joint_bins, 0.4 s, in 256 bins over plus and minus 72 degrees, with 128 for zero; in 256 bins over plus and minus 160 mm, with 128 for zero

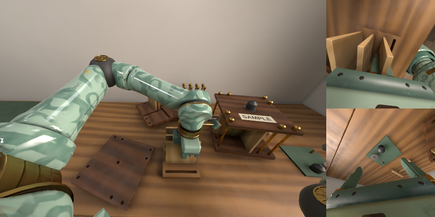R joints 88 -17 44 76 86 133 95, 697 -323 902, 34 -1 -94, 1 100 -1, 110. L joints 120 35 -103 123 -112 96 2, 440 116 846, -1 0 -100, -82 -58 0, 8. Torso joints 169. Base. Head 36 37. Camera 219 51 1214, 65 47 -60, 58 -81 0

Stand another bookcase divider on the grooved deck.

128 128 128 128 128 128 128 255 142 129 136 125 141 139 111 0 128 128 128 128 128 128
